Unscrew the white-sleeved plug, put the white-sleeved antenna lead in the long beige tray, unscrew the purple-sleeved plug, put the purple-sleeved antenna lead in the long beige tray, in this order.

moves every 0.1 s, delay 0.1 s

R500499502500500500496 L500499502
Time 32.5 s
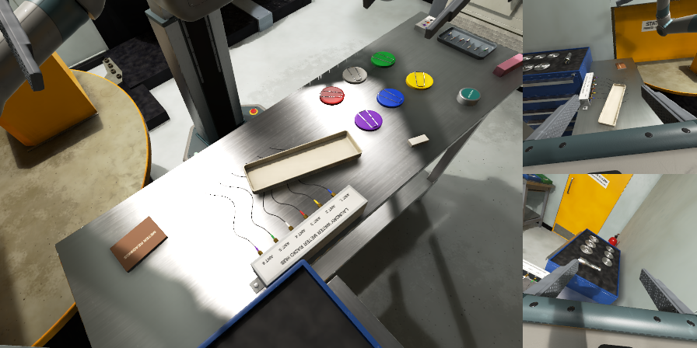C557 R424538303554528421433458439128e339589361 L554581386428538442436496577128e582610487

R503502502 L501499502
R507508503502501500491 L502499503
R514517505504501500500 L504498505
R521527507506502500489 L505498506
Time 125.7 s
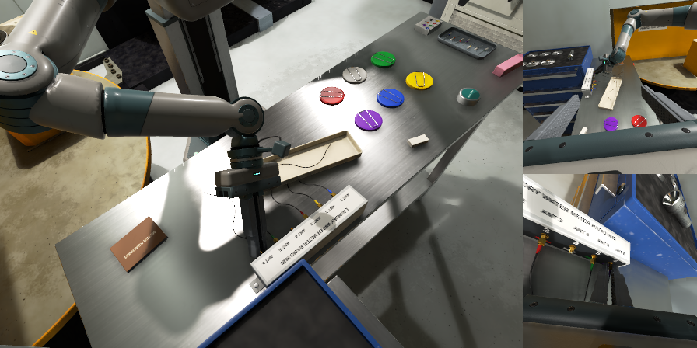C557 R484643295500557418440434455007e412566337 L573577403428538442436495577128e588605499

hold
hold
R498498503499500502500
hold
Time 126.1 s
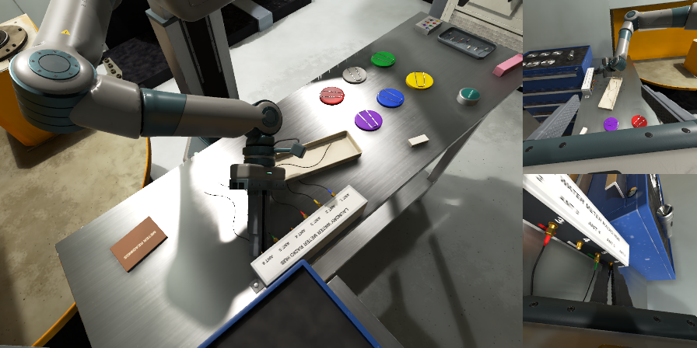C557 R484643295493550413449424461007e417566337 L573577403428539442436495577128e588605499

hold
hold
R499499502502500498510
R500499502505500494508
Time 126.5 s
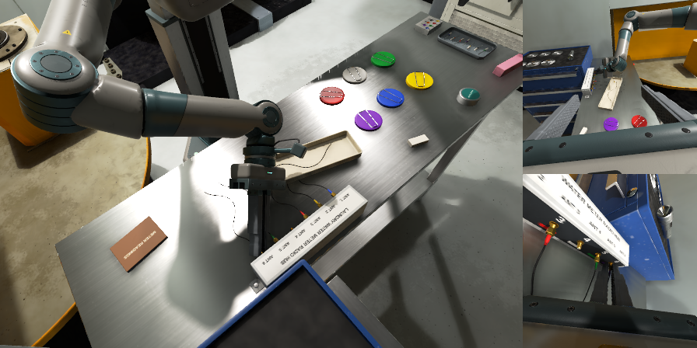C557 R484643295493549413449423461008e417566337 L573577403428538442436495577128e588605499

R501501501513500484500
R501502501522500474500
R501503501532500461500e420497498
R502501503539499452500
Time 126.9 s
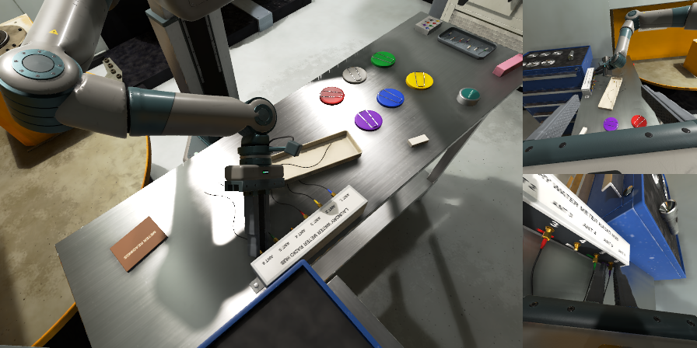C557 R485643296502561421437439452015e403566336 L573577403428538442436495577128e588605499

R503499504543499447500
R504497505544499445500
R504494504538500451500
R503492501530500460500
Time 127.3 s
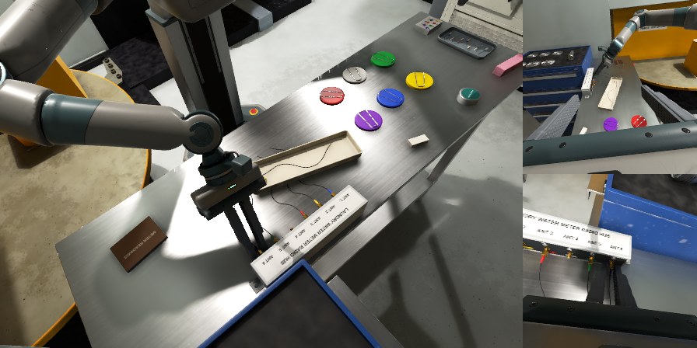C557 R485645297541578452421504439015e374569341 L573577403428539442436496577128e588606499

R502492501523500468500
R502493501520500473500
R501495501519500475500
R501495500517501477500e484518508
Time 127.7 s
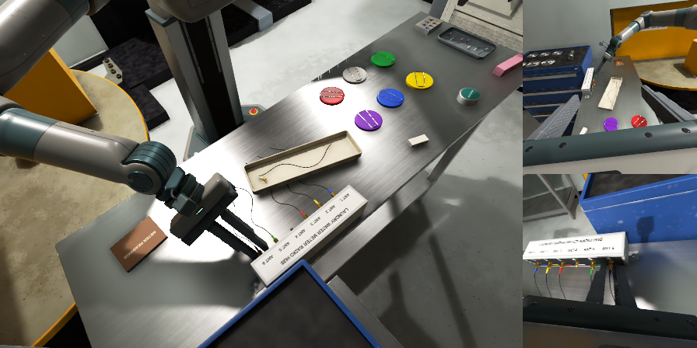C557 R486643297567569472430546446015e364571344 L573577403428539442436495577128e588606499

R500496500516501478500e485526509
R500497500515501479500e488537510
R500497500514501481500
R500497500511501485500
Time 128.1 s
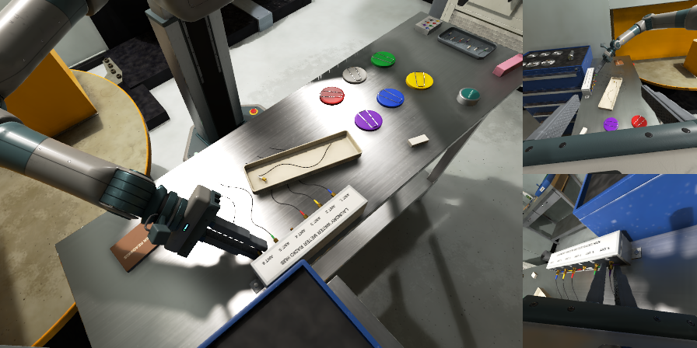C557 R486643297581556482442569456015e359580347 L573577403428539442436495577128e588605499

R500496500507500489485
R500497501503500494500
R499499501500500499500
R499499501495500506500
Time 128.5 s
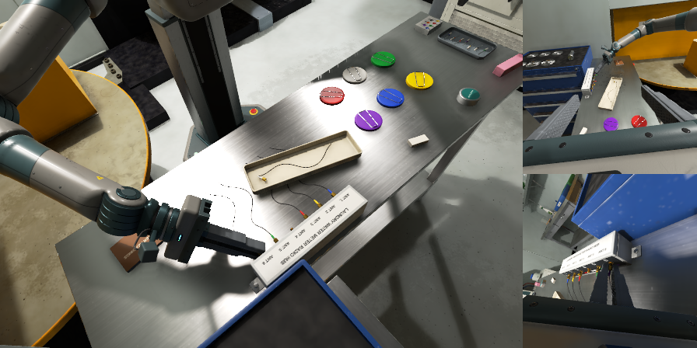C557 R487643297587548486451578462008e358585349 L573577403428539442436495577128e588605499

R499500501491500511500
R499500501488500515500
R499500501486500517500
R499500501486499518500e516471490
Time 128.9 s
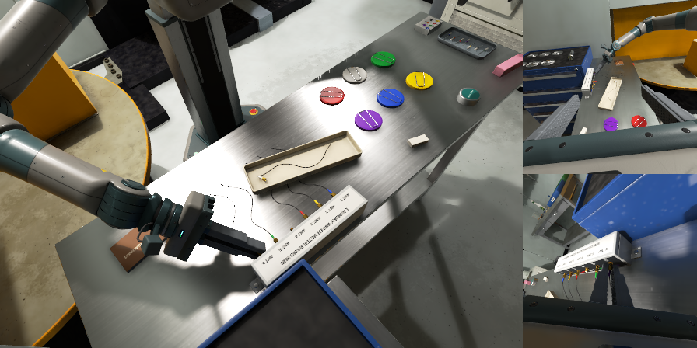C557 R486643297581556481442568456008e360577346 L573577403428539442436496577128e588605499

R498500501485499519500
R498501501482499523500
R498501501477500528500
R498501500473500533500
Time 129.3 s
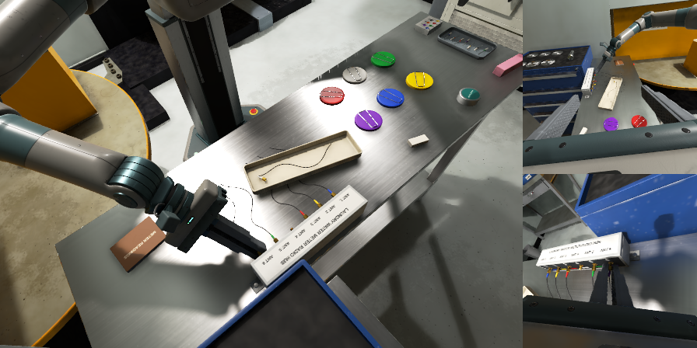C557 R486643297567569471429545446008e365571344 L573577403428539442436495577128e588605499

R497501500469499539500e553487484
R497501499464499545500e575484481
R496499499460499550500
R496498499458499553500e605490488
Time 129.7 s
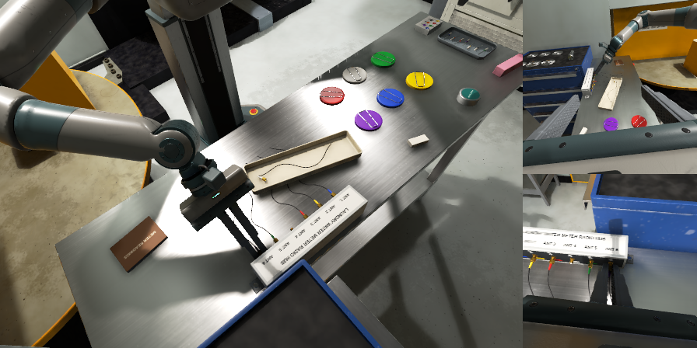C557 R485643296540577450421501439008e377568340 L573577403428539442436496577128e588605499

R496497500461499550500
R497496501467499543500
R497496502476499531500
R498497503486500519500
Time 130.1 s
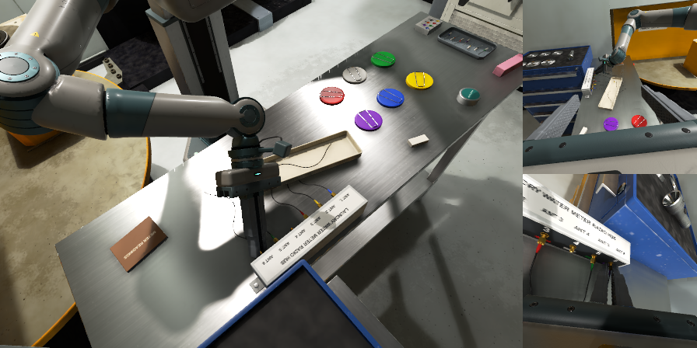C557 R484643295502559420438438453007e407566337 L573577403428538442436495577128e589606499

hold
hold
hold
hold
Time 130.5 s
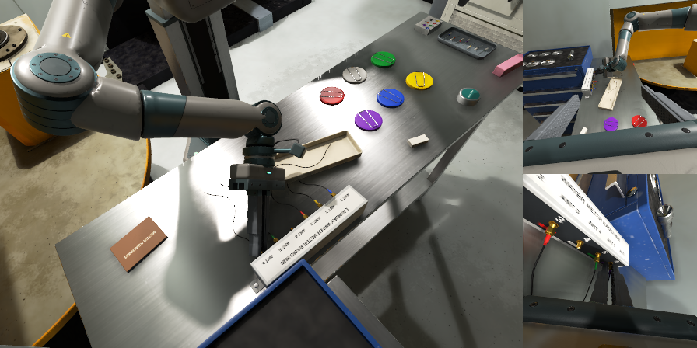C557 R484643295493549413449423461007e416567337 L573577403428539442436495577128e589606499

hold
R500498502502500498510
R500498502505500494508
R501500502513500484500
R501503501522500473500e446494496
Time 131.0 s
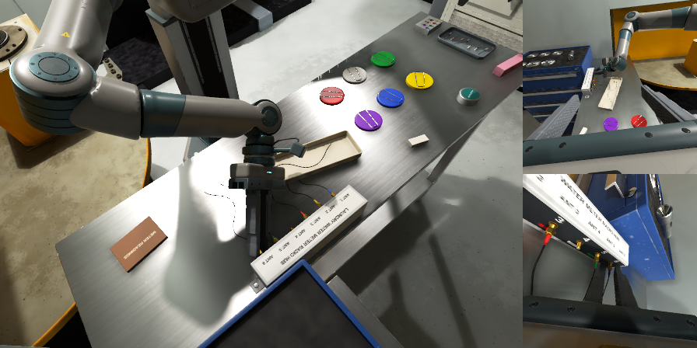C557 R484642296495551414447426459015e413567337 L573577403428538442436496577128e588606499

R501504501532500461500
R502502503539499452500
R503499504543499447500e398506511
R503497505544499445500e404512517
